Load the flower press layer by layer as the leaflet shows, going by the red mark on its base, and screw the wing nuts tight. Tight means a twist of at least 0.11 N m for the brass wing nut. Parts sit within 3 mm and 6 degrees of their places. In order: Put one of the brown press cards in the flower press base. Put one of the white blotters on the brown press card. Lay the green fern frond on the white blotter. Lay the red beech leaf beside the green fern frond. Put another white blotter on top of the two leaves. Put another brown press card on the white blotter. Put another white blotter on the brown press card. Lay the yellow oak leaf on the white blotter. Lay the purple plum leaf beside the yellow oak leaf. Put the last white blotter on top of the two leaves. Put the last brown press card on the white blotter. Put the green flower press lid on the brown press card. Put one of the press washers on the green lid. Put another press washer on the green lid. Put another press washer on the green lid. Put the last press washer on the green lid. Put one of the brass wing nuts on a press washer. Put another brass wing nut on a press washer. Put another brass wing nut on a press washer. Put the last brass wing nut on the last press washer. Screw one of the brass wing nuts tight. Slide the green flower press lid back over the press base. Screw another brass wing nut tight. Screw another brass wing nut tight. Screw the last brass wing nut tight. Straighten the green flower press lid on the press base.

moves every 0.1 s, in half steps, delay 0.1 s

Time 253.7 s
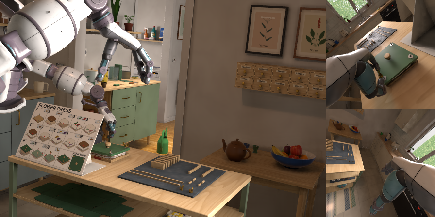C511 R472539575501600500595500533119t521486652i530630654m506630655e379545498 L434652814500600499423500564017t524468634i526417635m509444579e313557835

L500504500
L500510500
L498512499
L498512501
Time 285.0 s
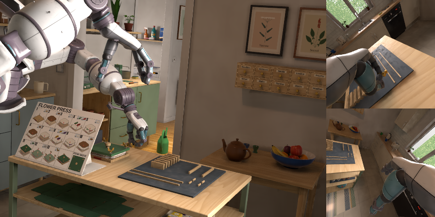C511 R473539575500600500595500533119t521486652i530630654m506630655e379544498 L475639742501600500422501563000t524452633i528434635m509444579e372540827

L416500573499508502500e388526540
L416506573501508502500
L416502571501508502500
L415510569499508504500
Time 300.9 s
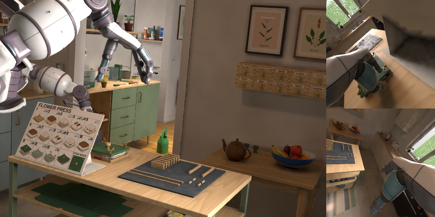C511 R473539575501600500595500533119t521486652i530630654m506630655e379544498 L415651793500600500429500570019t522470653i523416654m508446593e295559832

L514500487i499496500
L508500486i499496500
L505500485
L502500486
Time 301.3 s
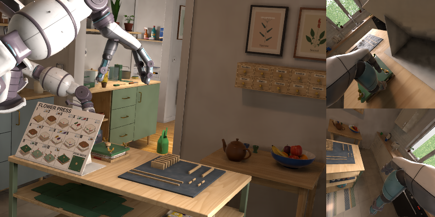C511 R473539575500600500595500533119t521486652i530630654m506630655e379544498 L417651790500600500429500570020t522470653i522414654m508446593e298558832

L501500488
L499500489i499498501
L499500489
L497500491
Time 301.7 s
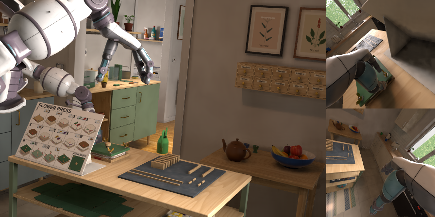C511 R473539575500600500595500533119t521486652i530630654m506630655e379544498 L417651787500600500429500570021t522470653i522411655m508446593e298558833

L493500490i500501500
L491500489
L489500488i500502499
L484502491i500502499
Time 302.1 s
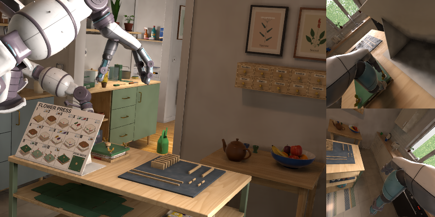C511 R473539575500600500595500533119t521486652i530630654m506630655e379544498 L416651785500600500429500570021t522470653i522411655m508446593e297559832

L481502494i500503499
L478500498
L477500501
L476500505i500503500
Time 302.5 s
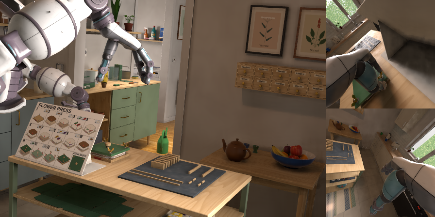C511 R473539575500600500595500533119t521486652i530630654m506630655e379544498 L411651785500600500429500570020t522470653i522412655m508446593e292559831

L478500510
L483500514
L490500514
L494500515i500503500
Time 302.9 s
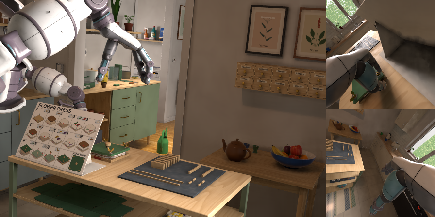C511 R472539575501600500595500533119t521486652i530630654m506630655e379544498 L408651786500600500429500570020t522470653i522413655m508446593e288560829

L496502513i500503500
L499502512
L500500513
L500500513
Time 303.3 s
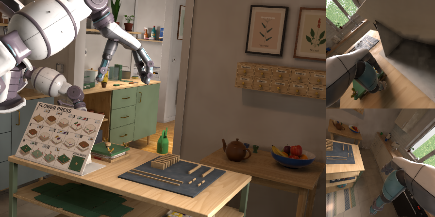C511 R473539575500600500595500533119t521486652i530630654m506630655e379544498 L407651789500600500429500570019t522470653i522414655m508446593e287560829

L503500511i500502499
L505500510i500501499
L509500511
L511500512i499499500
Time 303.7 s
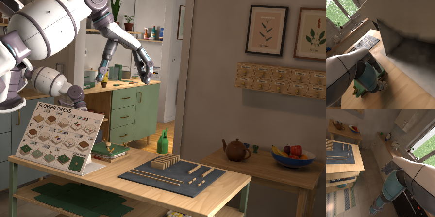C511 R472539575501600500595500533119t521486652i530630654m506630655e379544498 L408651792500600500429500570018t522470653i523416654m508446593e288560829

L514500510i499498500
L519500508
L522500504i499498500
L523500500i499497501
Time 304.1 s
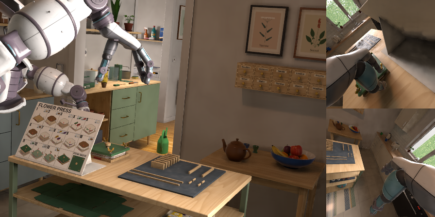C511 R472539575501600500595500533119t521486652i530630654m506630655e379544498 L411651793500600500429500570019t522470653i523416654m508446593e291559830

L524500497
L524500490
L519500487i499497500
L512500487
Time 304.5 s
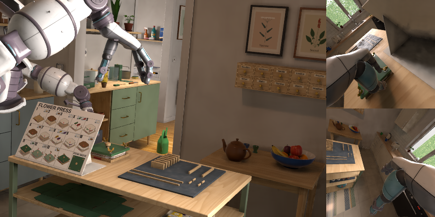C511 R473539575501600500595500533119t521486652i530630654m506630655e379544498 L416651792500600500429500570019t522470653i523415655m508446593e296559832

L508500486i499497500
L506502487
L501502488i499497500
L500500487
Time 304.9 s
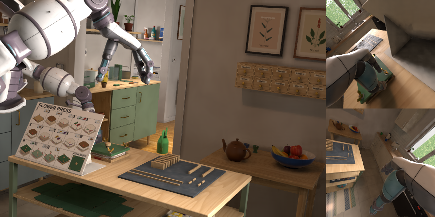C511 R473539575500600500595500533119t521486652i530630654m506630655e379544498 L418651789500600500429500570020t522470653i522414655m508446593e298559832

L500500487
L499500489i499498501
L497500491i499499501
hold
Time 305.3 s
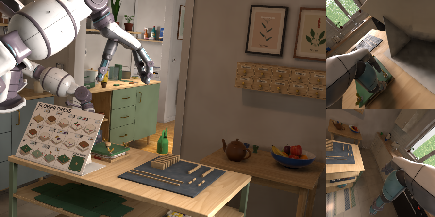C511 R473539575500600500595500533119t521486652i530630654m506630655e379544498 L417651787500600500429500570021t522470653i522411655m508446593e299559833

L497502497i500502500
hold
Li500503499
L500500500
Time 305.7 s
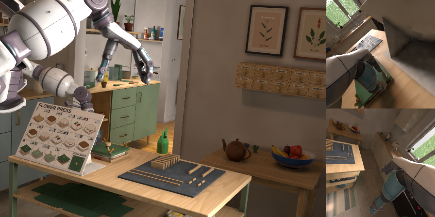C511 R473539575500600500595500533119t521486652i530630654m506630655e379544498 L417651787500600500429500570021t522470653i522411656m508446593e298559832

Li500504499
L495500496
L490500491
L486500490i500504499
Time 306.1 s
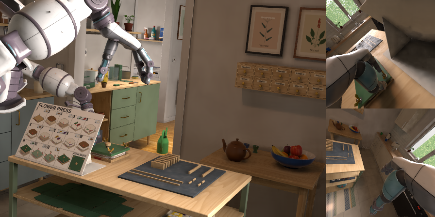C511 R473539575500600500595500533119t521486652i530630654m506630655e379544498 L417651786500600500429500570021t522470653i522412655m508446593e298559832

L484500491
L481500494
L478500498
L477500501
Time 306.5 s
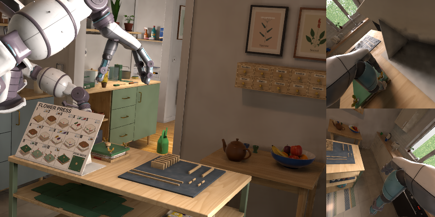C511 R473539575500600500595500533119t521486652i530630654m506630655e379544498 L412651784500600500429500570020t522470653i522414654m508446593e294559831

L477500508i500502500
L480500511e474506490
L483500514e476510489
L490500514i500503500e483506495
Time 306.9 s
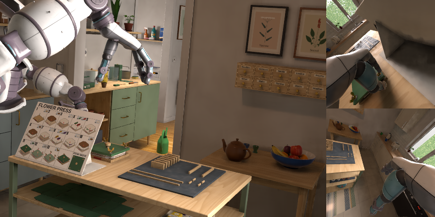C511 R473539575500600500595500533119t521486652i530630654m506630655e379545498 L408651786500600500429500570020t522470653i522413655m508446593e288560829

L494498515
L496502513
L500500513
L501500511
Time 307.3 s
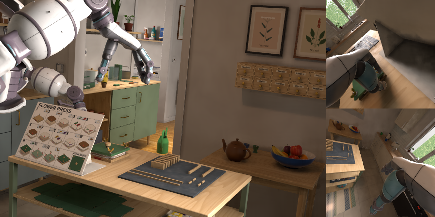C511 R473539575500600500595500533119t521486652i530630654m506630655e379545498 L407651789500600500429500570019t522470653i522415655m508446593e287560829

L501502511i500501500
L503502511
L505500512
L509500513i499500499
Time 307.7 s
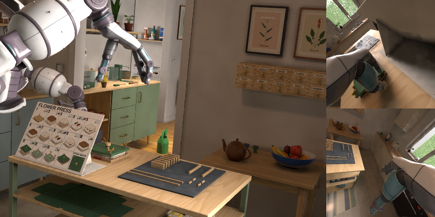C511 R472539575501600500595500533119t521486652i530630654m506630655e379545498 L407651791500600500429500570019t522470653i523415655m508446593e287560829

L511500512i499499499
L516500509
L519500508i499498500
L522500504
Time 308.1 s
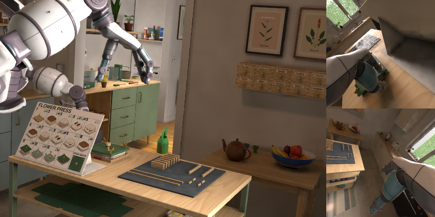C511 R472539575501600500595500533119t521486652i530630654m506630655e379545498 L411651793500600500429500570019t522470653i523416654m508446593e290560830

L523500500i499497501
L524500495
L522500490
L519500487i499497501
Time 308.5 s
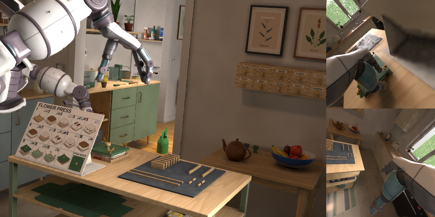C511 R472539575501600500595500533119t521486652i530630654m506630655e379545498 L415651793500600500429500570019t522470653i523415655m508446593e296559832

L513500485
L508500486i499497500
L504500487
L501500488
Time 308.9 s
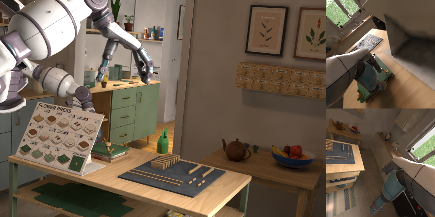C511 R473539575500600500595500533119t521486652i530630654m506630655e379545498 L418651790500600500429500570020t522470653i522413655m508446593e298559832

L501502488
L499502489
L497500489
L495500490
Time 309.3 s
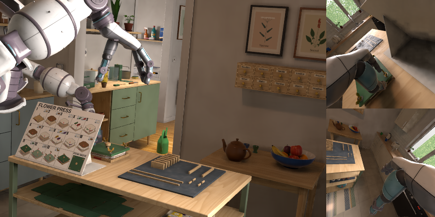C511 R473539575500600500595500533119t521486652i530630654m506630655e379545498 L418651788500600500429500570021t522470653i522412655m508446593e299559833

L493500490i499500500
L489500488
L486500490i500501500
L486500492i500502500
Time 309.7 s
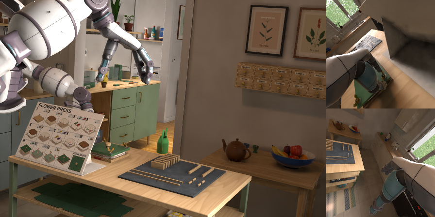C511 R473539575500600500595500533119t521486652i530630654m506630655e379545498 L415651785500600500429500570021t522470653i522412655m508446593e297559832

L487500494
L491500495i500502500
L496502499i500502500
L506506500i500503499
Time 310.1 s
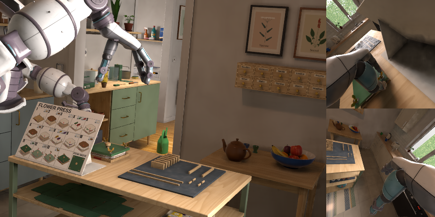C511 R473539575500600500595500533119t521486652i530630654m506630655e379545498 L414651784500600500429500570021t522470653i522412655m508446593e295559832

L515508500
L519510499
L518508497i500499500
L511506499
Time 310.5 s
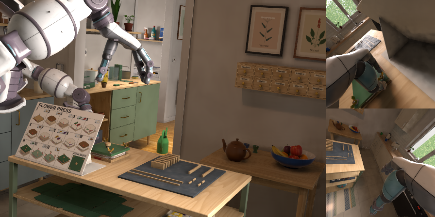C511 R473539575501600500595500533119t521486652i530630654m506630655e379545498 L417653784500600500429500570019t522470653i523415654m508446593e300559833

hold
hold
hold
hold
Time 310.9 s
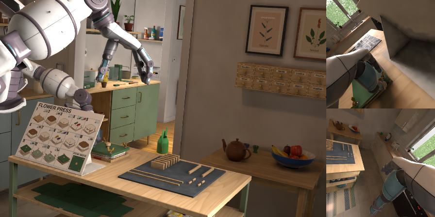C511 R472539575501600500595500533119t521486652i530630654m506630655e379545498 L417653784500600500429500570020t522470653i523414654m508446593e300559833

hold
Lt500497500i500502500
Lt500496500i500503500
Lt500496500i500503500
Lt499496500i500504500
hold
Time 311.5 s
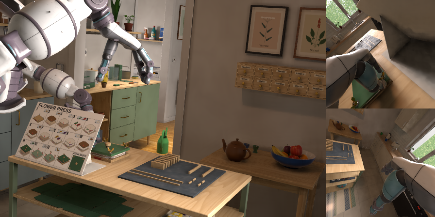C511 R473539575500600500595500533119t521486652i530630654m506630655e379545498 L417653784500600500429500570015t522466653i523416654m508446593e300559833

Lt500497500i501504500
Lt500497500i500504500
Lt500497500
Lt500496500i500504500
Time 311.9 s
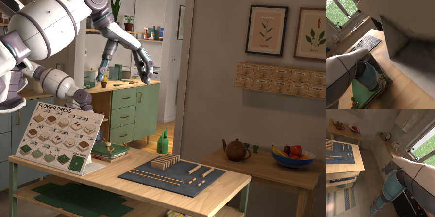C511 R473539575500600500595500533119t521486652i530630654m506630655e379545498 L417653784500600500429500570008t521462653i523421655m508446593e300559833

Lt500496500i500504500
Lt500496500
Lt500496500i500504500
Lt500496500i501504500
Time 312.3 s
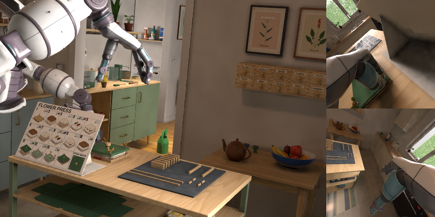C511 R473539575500600500595500533119t521486652i530630654m506630655e379545498 L417653784500600500429500570002t521458653i524425655m508446593e300559833

Lt500501500i501504500
Li500502500
Lt500496499i500502499m500500499
Lt501492498i501506498m500500496
Lt501489497i502508497
